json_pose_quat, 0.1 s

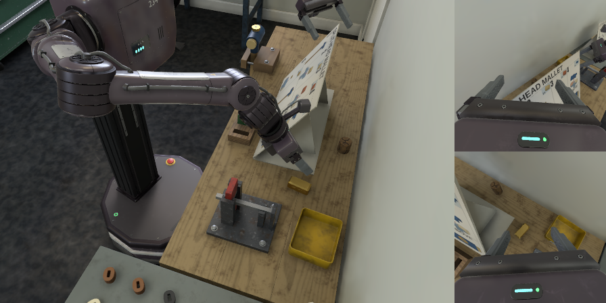R 631 -10 171, 44 37 -82, 76 -64 12, 87. L 518 365 310, 80 -40 -45, -47 -88 -4, 110. Base. Camera 821 -603 878, -38 54 -75, 82 57 0
{"right": {"position": [0.631, -0.010, 0.171], "rotation": [0.074, -0.857, -0.419, -0.291], "gripper": 0.087}, "left": {"position": [0.518, 0.365, 0.310], "rotation": [0.110, 0.824, -0.215, 0.513], "gripper": 0.110}, "base": [0.000, 0.000, 0.000]}

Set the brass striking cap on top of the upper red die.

{"right": {"position": [0.642, 0.003, 0.159], "rotation": [0.094, -0.826, -0.487, -0.268]}, "left": {"position": [0.518, 0.364, 0.310], "rotation": [0.109, 0.823, -0.216, 0.513]}}
